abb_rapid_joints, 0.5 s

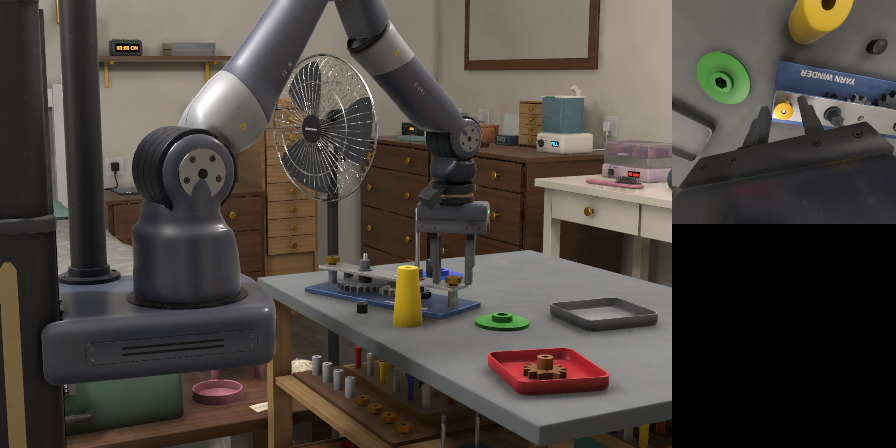R joints -15 45 88 0 46 138, 507 116 61, 0 -1 -100, -83 55 0, 40. Torso joints 465. Base. Camera -139 -1289 389, 30 94 -16, 95 -30 -1
MoveAbsJ [-14.6,45.2,88.3,-0.4,46.4,138.5], vmax, fine, tool0;
g_MoveTo 40.1;
Set_torso [465.1];
Set_base [0.0,0.0,0.0];

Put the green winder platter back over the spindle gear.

MoveAbsJ [-10.5,42.4,87.5,5.0,48.6,105.2], vmax, fine, tool0;
g_MoveTo 48.1;
Set_base [0.1,0.0,0.0];
